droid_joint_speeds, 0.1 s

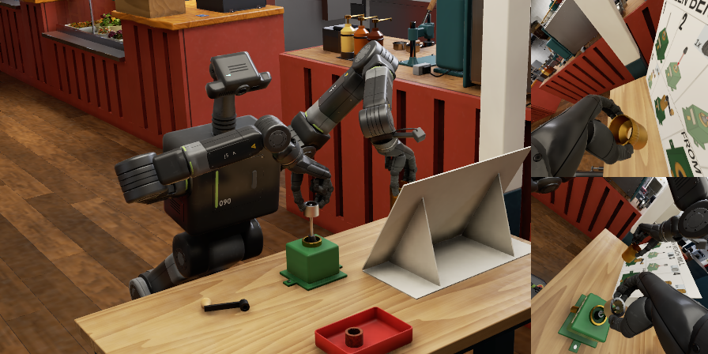R joints 123 30 -86 103 120 -64 -11, 411 22 1028, 0 -1 -100, 6 100 -1, 30, tips 15 24 124, 24 69 125, 7 69 125, -10 42 56, -22 42 50. L joints 156 30 -140 102 120 -107 154, 433 288 1012, 0 0 -100, 37 -93 0, 52, tips 16 -13 125, 23 -80 126, 6 -80 125, -10 -43 56, -22 -42 51. Torso joints 178. Base. Camera 1904 -1037 1736, -80 50 -33, 55 84 -6

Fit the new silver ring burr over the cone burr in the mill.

[-0.24, -0.01, -0.14, 0.07, -0.09, 0.15, -0.31, 0.85, 0.000, 0.000, 0.000, 0.000, 0.000, 0.000, 0.000, 0.000, 0.000, 0.000, 0.000, 0.000, 0.000, 0.000, 0.000, -0.01, 0.00, 0.00, 0.01, 0.00, 0.01, 0.01, 0.61, 0.000, 0.000, 0.000, 0.000, 0.000, 0.000, 0.000, 0.000, 0.000, 0.000, 0.000, 0.000, 0.000, 0.000, 0.000, 0.004, 0.000, 0.000, 0.00]
